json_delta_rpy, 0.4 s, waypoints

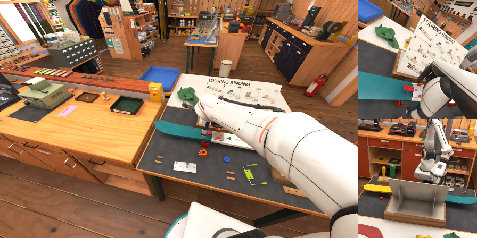R 521 197 152, 1 0 -100, 96 -27 1, 56, tips 22 14 177, 21 119 178, 9 62 105, -14 57 93, -30 56 85. Base. Camera 17 186 700, 66 25 -70, 36 -93 0

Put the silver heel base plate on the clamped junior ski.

{"arm": {"position": {"x": -53.9, "y": 17.5, "z": -4.9}, "rotation": {"roll": -0.3, "pitch": 0.5, "yaw": -16.3}, "grip": 0.24, "thumb": {"thumb_x": 0.0, "thumb_y": 14.8, "thumb_z": 0.0}, "index": {"index_x": 0.0, "index_y": -20.2, "index_z": 0.0}, "middle": {"middle_x": 0.0, "middle_y": 0.0, "middle_z": 0.1}, "ring": {"ring_x": 0.1, "ring_y": 0.0, "ring_z": -0.2}, "little": {"little_x": 0.5, "little_y": 0.1, "little_z": 0.2}}, "base": {"forward": 0.1, "left": -0.1, "turn_left": 0.0}}
